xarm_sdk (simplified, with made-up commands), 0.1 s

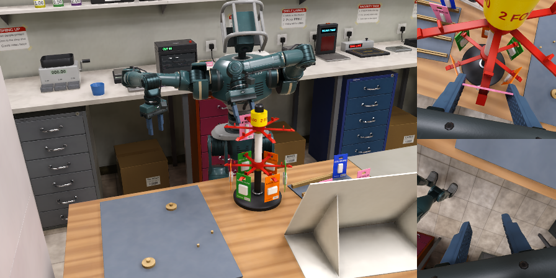R 379 -422 248, -1 1 -100, 70 -72 -1, 46. L 464 -56 304, 52 15 -84, 27 -96 0, 62. Base. Camera 1918 -321 907, -90 7 -42, 9 100 -3
right.set_servo_cartesian([378.7, -422.3, 248.1, -179.4, 0.1, 44.3])
right.set_gripper_position(358)
left.set_servo_cartesian([463.7, -55.5, 304.4, -179.7, -32.6, 15.6])
left.set_gripper_position(477)
base.move(0.0, 0.0, 0.0)

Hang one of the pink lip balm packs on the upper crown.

right.set_servo_cartesian([378.6, -422.5, 248.0, -179.4, 0.0, 44.3])
left.set_servo_cartesian([465.9, -62.0, 304.4, -179.8, -32.5, 19.1])
left.set_gripper_position(463)
